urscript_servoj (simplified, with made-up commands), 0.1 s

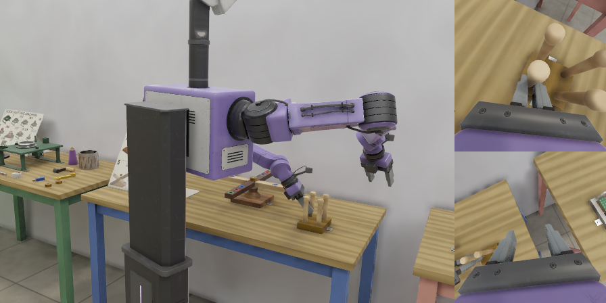R joints 115 64 48 102 57 49 36, 612 -350 227, 57 1 -82, 1 -100 0, 61. L joints 69 12 77 69 63 33 -3, 566 -93 54, 31 -54 -78, -86 -50 0, 15. Torso joints 833. Base. Camera -805 -974 636, 69 69 -22, 71 -71 3
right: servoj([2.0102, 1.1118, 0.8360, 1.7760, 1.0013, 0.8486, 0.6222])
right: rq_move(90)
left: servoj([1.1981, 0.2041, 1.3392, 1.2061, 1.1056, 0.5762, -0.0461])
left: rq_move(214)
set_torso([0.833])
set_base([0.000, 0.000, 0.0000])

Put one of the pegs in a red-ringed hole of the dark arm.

left: servoj([1.1978, 0.2035, 1.3391, 1.2047, 1.1064, 0.5763, -0.0472])
left: rq_move(255)
set_base([0.000, 0.000, 0.0001])
